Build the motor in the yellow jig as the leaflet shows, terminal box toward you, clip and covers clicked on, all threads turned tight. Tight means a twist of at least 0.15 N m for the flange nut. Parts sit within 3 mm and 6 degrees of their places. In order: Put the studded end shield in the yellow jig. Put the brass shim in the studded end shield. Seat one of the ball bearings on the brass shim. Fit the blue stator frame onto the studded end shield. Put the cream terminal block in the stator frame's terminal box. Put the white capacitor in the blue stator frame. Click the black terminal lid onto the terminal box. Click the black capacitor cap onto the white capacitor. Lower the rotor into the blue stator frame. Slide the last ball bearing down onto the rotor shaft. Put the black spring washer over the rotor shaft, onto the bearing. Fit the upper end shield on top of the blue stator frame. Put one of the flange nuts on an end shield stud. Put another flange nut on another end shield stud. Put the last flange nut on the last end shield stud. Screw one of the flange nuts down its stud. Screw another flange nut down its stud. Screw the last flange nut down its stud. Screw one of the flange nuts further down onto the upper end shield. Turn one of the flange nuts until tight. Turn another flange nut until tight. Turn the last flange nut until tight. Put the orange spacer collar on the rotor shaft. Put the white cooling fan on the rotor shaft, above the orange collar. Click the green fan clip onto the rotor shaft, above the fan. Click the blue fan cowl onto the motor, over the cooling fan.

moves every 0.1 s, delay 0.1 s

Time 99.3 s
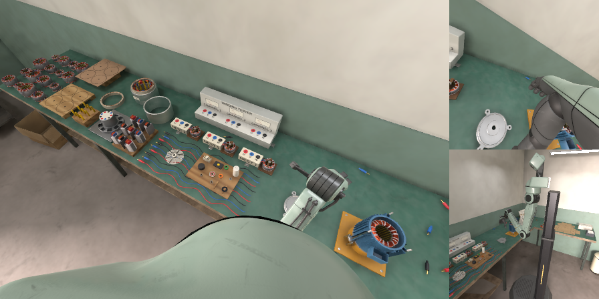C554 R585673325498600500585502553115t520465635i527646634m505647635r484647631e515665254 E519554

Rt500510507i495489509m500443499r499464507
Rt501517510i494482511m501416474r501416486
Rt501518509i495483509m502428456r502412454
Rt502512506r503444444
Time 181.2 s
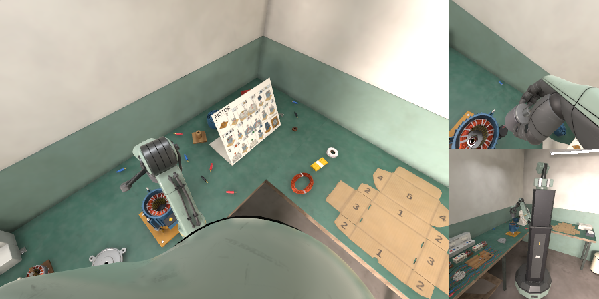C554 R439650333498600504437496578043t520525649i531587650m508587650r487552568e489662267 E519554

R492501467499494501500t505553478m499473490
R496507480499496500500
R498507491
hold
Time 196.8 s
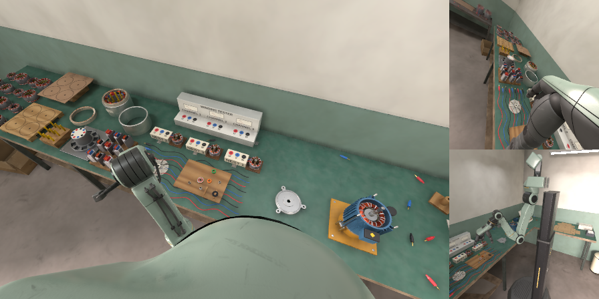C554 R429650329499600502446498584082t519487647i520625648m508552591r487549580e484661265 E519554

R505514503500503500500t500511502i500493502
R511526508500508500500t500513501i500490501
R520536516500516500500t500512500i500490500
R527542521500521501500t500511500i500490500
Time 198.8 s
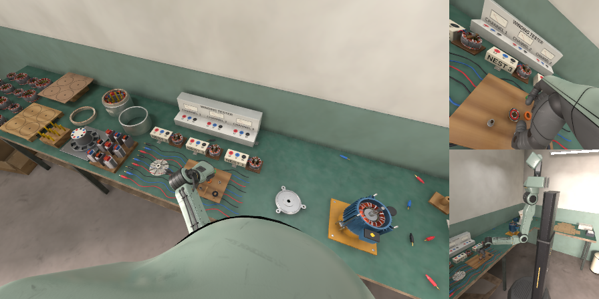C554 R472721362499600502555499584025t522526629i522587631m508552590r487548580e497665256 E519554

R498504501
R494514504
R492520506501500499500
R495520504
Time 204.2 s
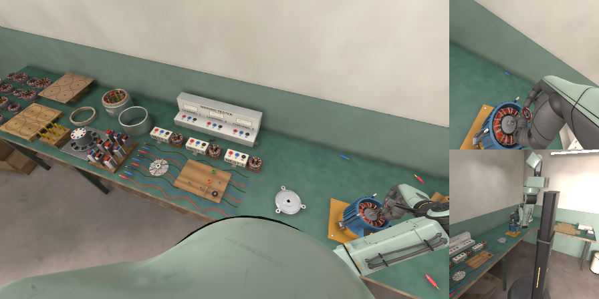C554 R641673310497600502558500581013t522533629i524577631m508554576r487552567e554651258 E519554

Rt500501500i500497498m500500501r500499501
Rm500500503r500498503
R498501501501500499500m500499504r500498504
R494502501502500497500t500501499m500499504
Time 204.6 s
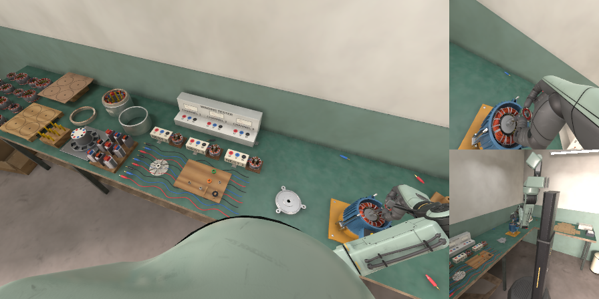C554 R642673310498600502559499581013t523533629i523578631m508554577r487551569e554651258 E519554

R492503501501500496500r500500502
R496502501
R500502501
R503502501
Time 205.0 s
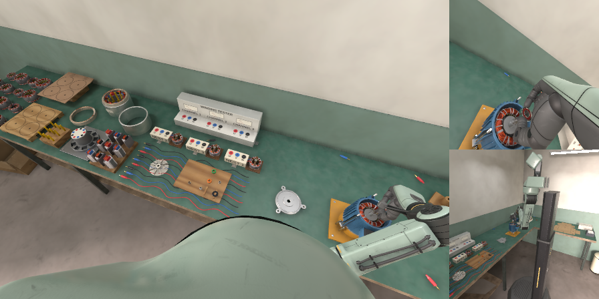C554 R640675310503600504558495581013t523533629i523578631m508553581r487550572e550654257 E519554

R503502501
hold
R500501500
R501502500
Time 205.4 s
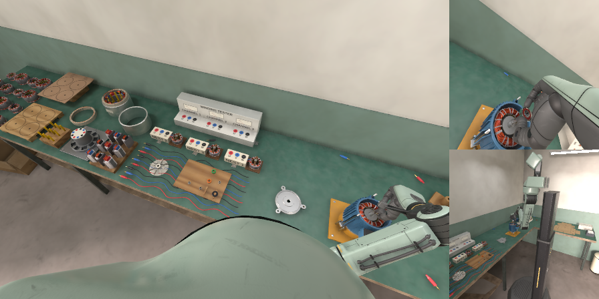C554 R640675311502600504558496581013t523533629i523578631m508553581r487550572e550653257 E519554

hold
R500502500
hold
R499502500
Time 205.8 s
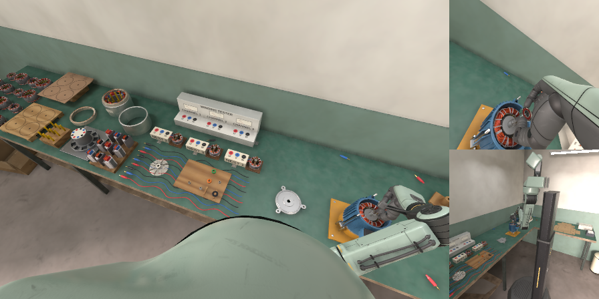C554 R641676311502600504558496581013t523533629i523578631m508553581r487550572e550653257 E519554

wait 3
Ri500498499
Rt500500501i500499500
Rt500499500i500501500
hold
Rt500498500i500501500
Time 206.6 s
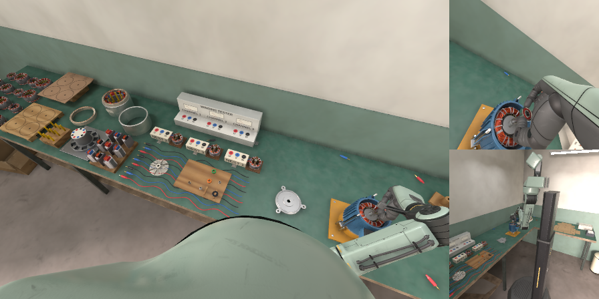C554 R641677311502600504558496581013t523533629i523578631m508553581r487550572e550653257 E519554

Rt500498500i500501500
Rt500495500i499505500
Rt500494500i499507500m500500504r500499503
Rt499497500m500500506r500499505
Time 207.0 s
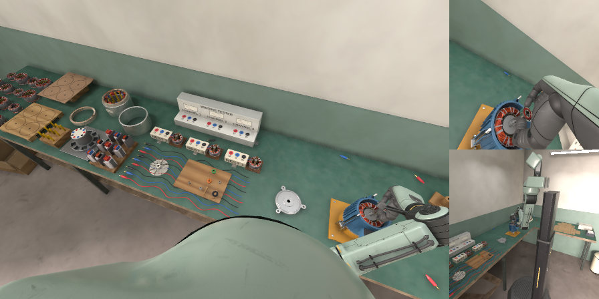C554 R641677311502600504558496581019t523529629i523582631m508553581r487550572e550653257 E519554

Rt500499500i500502500m500500506r500499506
Rm500500504
R500499500r500499503
Rm500500502
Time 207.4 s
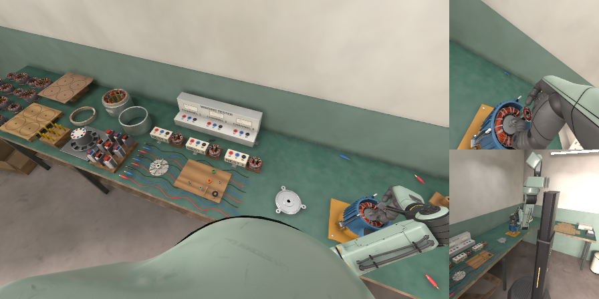C554 R641677311502600504558496581023t523527629i522586631m508552588r487549578e550653257 E519554

hold
R500498500
R500494500
R500491500
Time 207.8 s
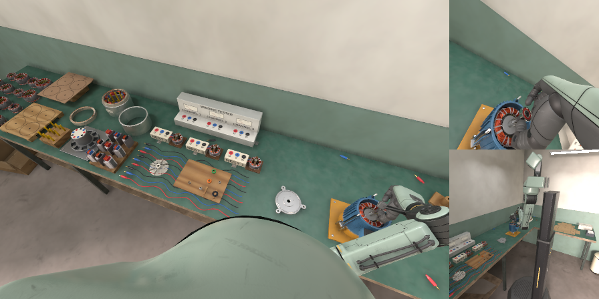C554 R641676311502600504558496581023t523527629i522586631m508552590r487548580e550653257 E519554

R500490500
R500492500
hold
hold
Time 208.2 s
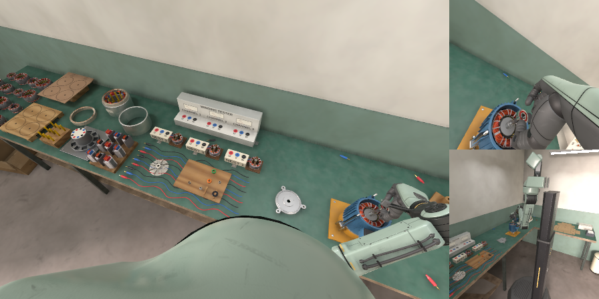C554 R641672311502600504558496581023t523527629i522586631m508552590r487548580e551653258 E519554

hold
R502500499500500502500t499503500i500496500
R504500498499500503500t500507500i501493500
R503500498499500502500t500510500i501490500
Rt500510500i501495500
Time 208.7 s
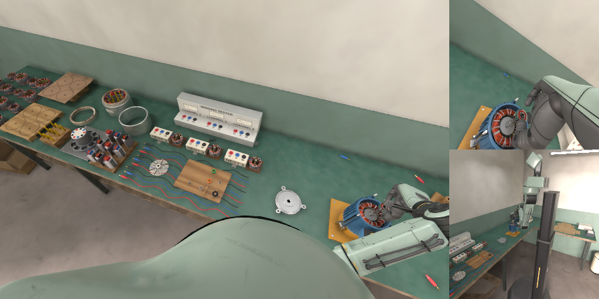C554 R642672310500600503559497581019t522529629i523582631m508552590r487548580e553652258 E519554

Rt500507500i501495500
Rt500497499i501496499m500500499
Rt500493500i500499500m499500500
Rt500497500i500498500m500500501
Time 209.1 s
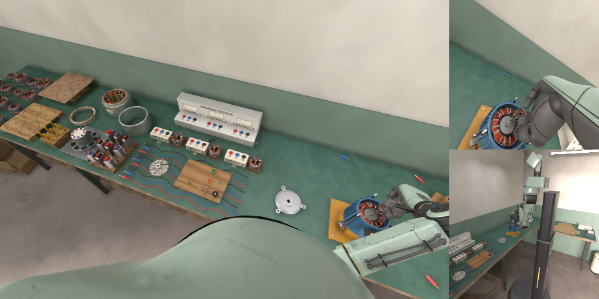C554 R642672310499600503559498581006t522538629i524575631m508552590r487548580e554651258 E519554

Rt500503500m500500501
Ri500499500
Rt500505500
Rt501510496i502490495m500500497r500501498
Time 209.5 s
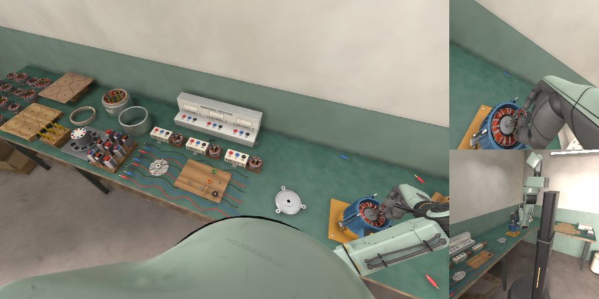C554 R642672310499600503559498581007t522537629i524573631m508552590r487548580e553651258 E519554

Rt500499500i499500500m500500499r500501500
R500501500t500497500i500501500
R500505500499500500500t499497502i498505502r500500501
R500511500i500502501m500500501
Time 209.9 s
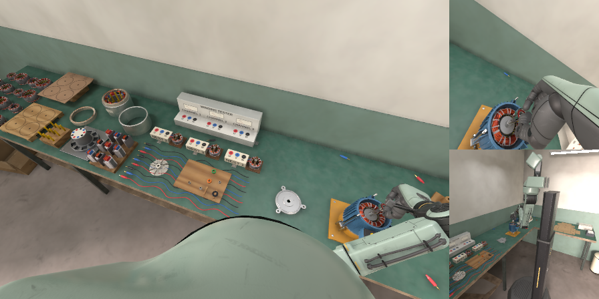C554 R642673310499600503559498581003t523539628i524571630m508552589r487549579e554651258 E519554

R500513501
R499515500i500501501
R499519500
R500522500
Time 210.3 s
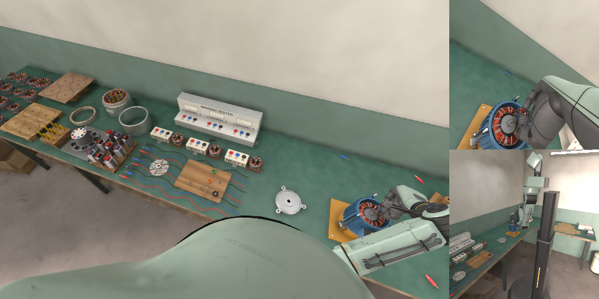C554 R643676311500600502558498581003t522540627i525572629m508552590r487549580e553652258 E519554

R500526500t501501501i500499501
R500527500t501506499i500495499m500500497r500500497
R500527500t502511497i501491497m500500496
R500526500t502511497i501491497r500500496
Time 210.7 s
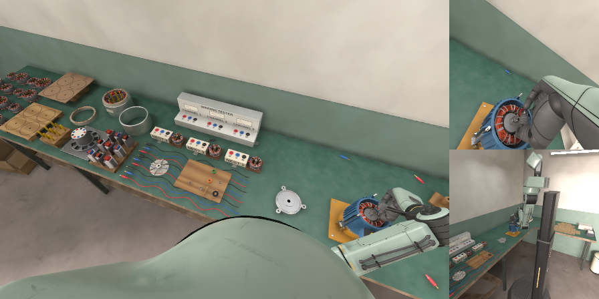C554 R643680311500600503558498581001t522541626i525571628m508552589r487549579e552653258 E519554

R500527500t502509498i501494499m500500496r500500497
R500531500m500500496r500500497
R500533500t502508499m500500496r500500497
R499532500t501508499i500495500m500500496r500500497
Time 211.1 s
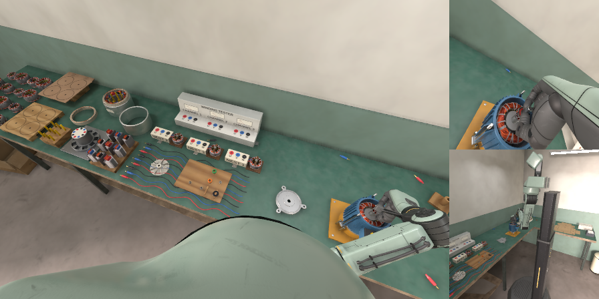C554 R644685311501600503558497581000t522542625i525569626m508552583r487549574e552653258 E519554

R499527500m500500496r500501497
Rr500501497
Rm500501497r500501497
hold
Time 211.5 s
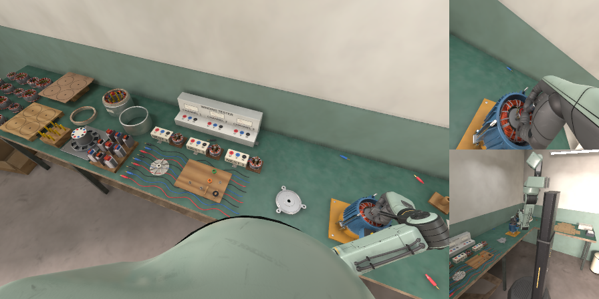C554 R643688311501600503558497581000t522542625i525569626m508552579r487550571e551654258 E519554

R500518500t501506500i500496500
R500509500t500502500i500498500m500500501
R500498500t500499500i500500501m500499501r500500501
R500485501i500501500
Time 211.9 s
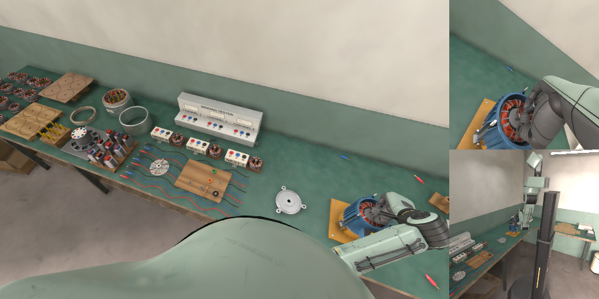C554 R643688311500600503558498581000t522542625i525569626m508553577r487550569e550654257 E519554

R500471501t500499499
R500464499t500499499i500502499
R500466499t500497500i499503500
R504471498t500493502i499507502m500500503r500499503
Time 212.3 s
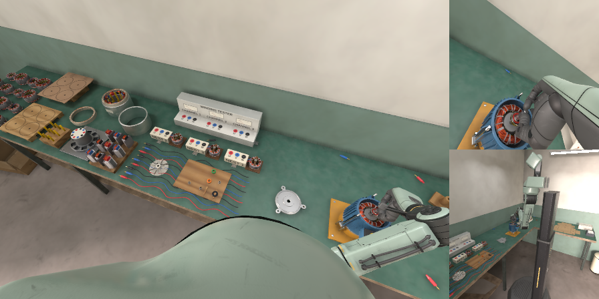C554 R642678310500600502559498581002t522540624i525570626m508553578r487550570e552652258 E519554

R506476497t500490503i498511503m500500507r500499506
R504486497t500491503i498510503m500500507r500499507
R501495499i499507502m500500507r500499506
Rm500500505r500499504
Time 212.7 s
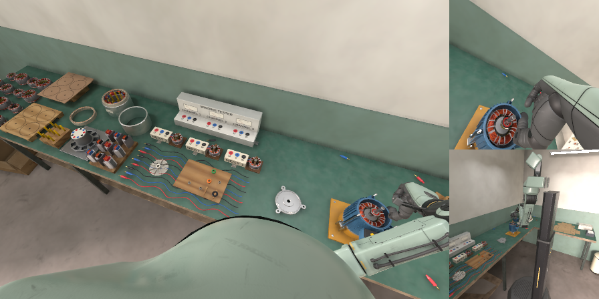C554 R643668309500600502559499581017t522530627i523581629m508552584r487549575e556650258 E519554

Ri500502501
Rm500500502
Rr500500501
R496498500500499500500t500498501i499501500
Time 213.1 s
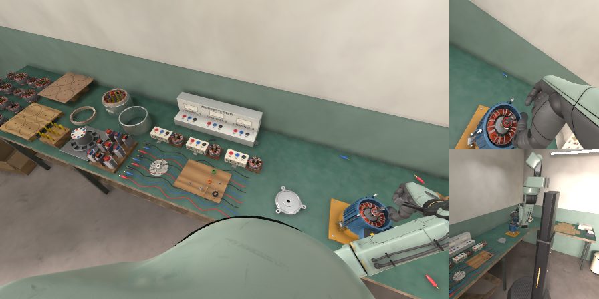C554 R643667309499600502559499581021t522528628i523584630m508552589r487548579e557649258 E519554

R488493500500497500500
R475496501500495501500i500501500
R458507502500491501500
R446515503500488501500
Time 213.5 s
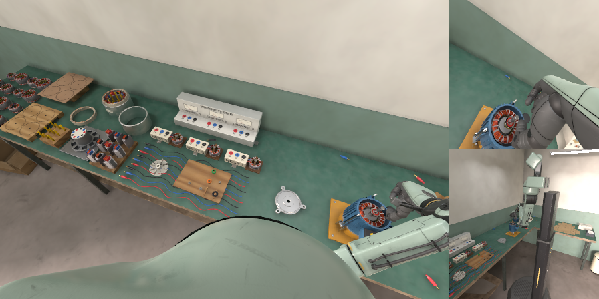C554 R638666309499600502555499583023t522527629i522585630m508552589r487548580e554651258 E519554

R442518502500487502500
R442519502500487502500
R441519503500487502500
R442519504500487502500
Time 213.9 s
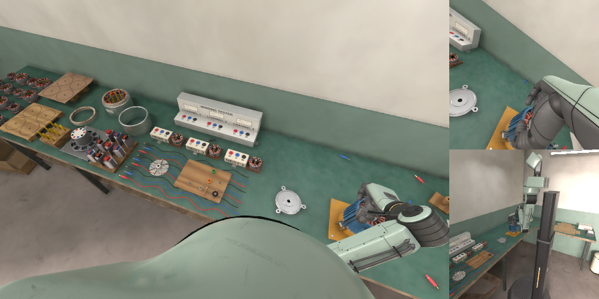C554 R614673310498600502539499592023t522527629i523586631m508552589r487548580e538659255 E519554

R442519506500486502500
R442520507500486502500
R442520509500487502500
R443520510500487502500
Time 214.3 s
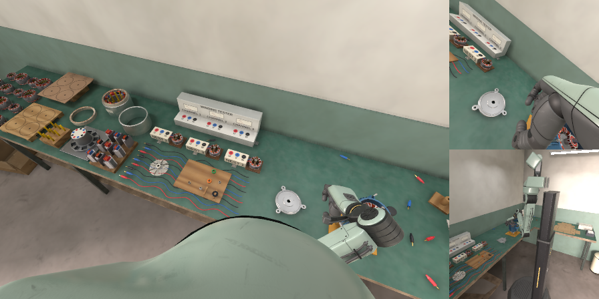C554 R588681313496600501519500598023t522527629i523586631m508552589r487548580e520664250 E519554

R443520511500486502500
R443520513501486502500
R444520515501486502500
R444520516500486502500
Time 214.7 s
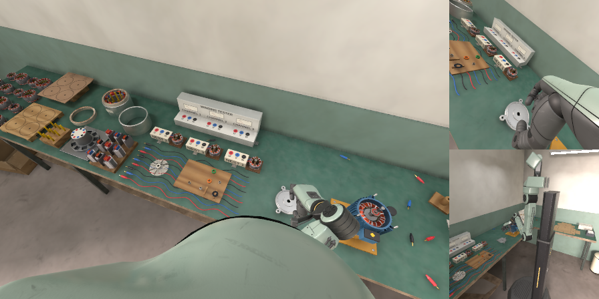C554 R563690318495600500499500600023t522527629i523586631m508552589r487548580e505666244 E519554

R445520517500486502500
R445520519500486502500
R446520520500486502500
R447521522501486502500
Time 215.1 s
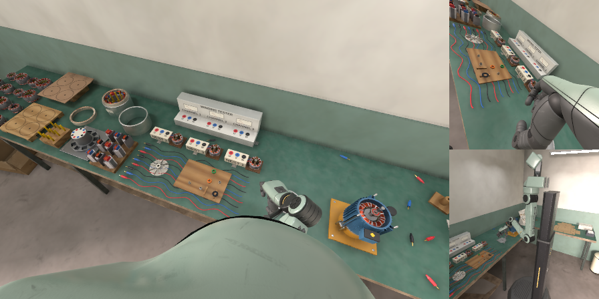C554 R539699325493600497478501597023t522527629i523586631m508552589r487548580e499665237 E519554

R447521525501486502500
R448520526501486502500
R448520527501485502500
R449520528500486502500
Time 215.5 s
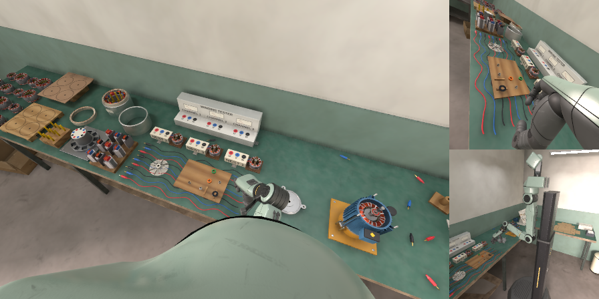C554 R515708335493600495457501590023t522527629i523586631m508552589r487548580e501665236 E519554

R451520527500487502500
R458519523501489502500
R472518515501493501500
R486514508501496501500
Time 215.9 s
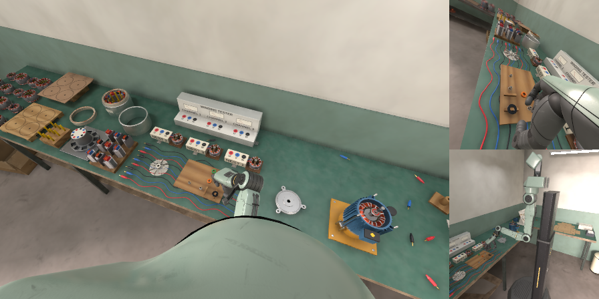C554 R495716346493599493440502580023t522527629i523586631m508552589r487548580e504666245 E519554

R495508503
hold
hold
R497508497
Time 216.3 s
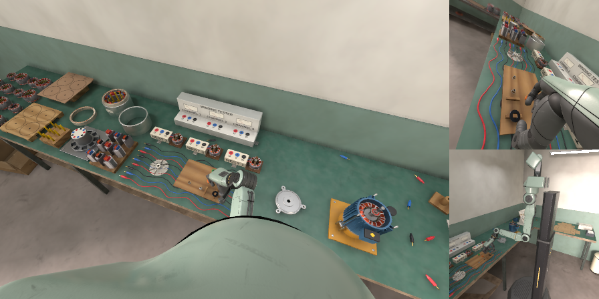C554 R491720348492599493437501578023t522527629i523586631m508552589r487548580e504666247 E519554

R493516494
R494517495
R498514498
R500508500
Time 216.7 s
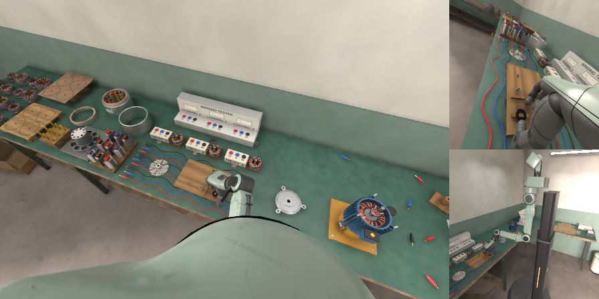C554 R489726346492599493437501578023t522527629i523586631m508552589r487548580e504666245 E519554

hold
hold
hold
R500500500t500504500i500496500
R500501500501500500500t500505500i500495500
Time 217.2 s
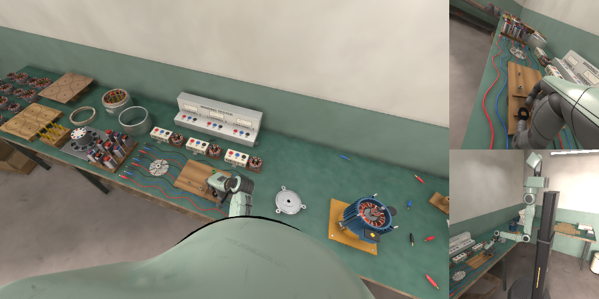C554 R489728346492599493437500578023t522527629i523586631m508552589r487548580e504666245 E519554

Ri500495500
Ri501495500
Rt501502500i501495500
Ri501495500
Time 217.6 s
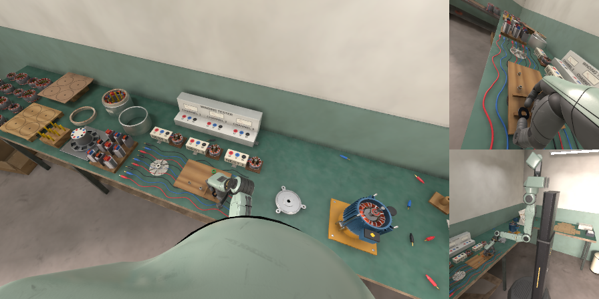C554 R489728346492600494437500578015t522532629i523579631m508552589r487548580e504666244 E519554

Rt500503500i500495500
Rt500503500i500495500
Rt500504500i501495500
Rt500501499i500498499r500500499
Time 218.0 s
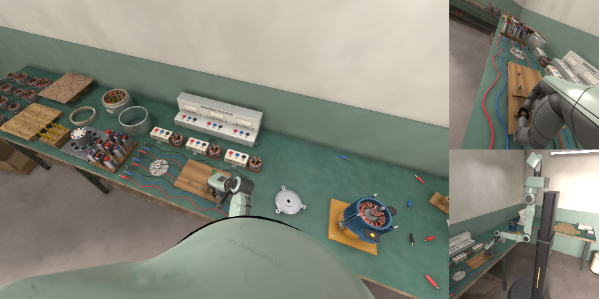C554 R489728346492600494437500578010t522534629i524574631m508552589r487548580e504666244 E519554

R501499500t500502498i500497498m500500496r500500497
R505490500500501500500r500500496
R512479500500503500500t501505498i501496498m500500496
R530475500500507500500i501495498m500500496r500500496
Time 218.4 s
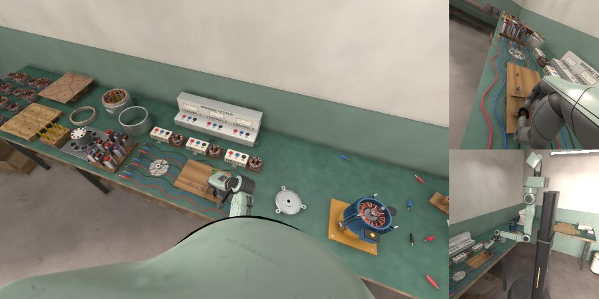C554 R490724346492600494438499579009t522535629i524574631m508552586r487548576e504666244 E519554

R547476499500511500500
R556477499499513500500t500503498m500500496r500500497
R558478500499513500500m500500496r500501497
R558478500499513500500
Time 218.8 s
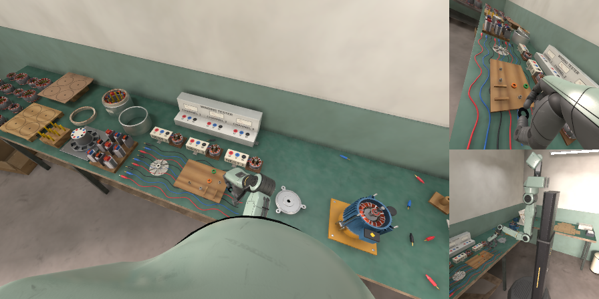C554 R511714346490599496452499588009t523535629i524574631m508552581r487548573e504666244 E519554

R557478500499512499500m500501497r500501498
R557478499500512499500
R558478497500513499500r500502499
R558479495499512499500
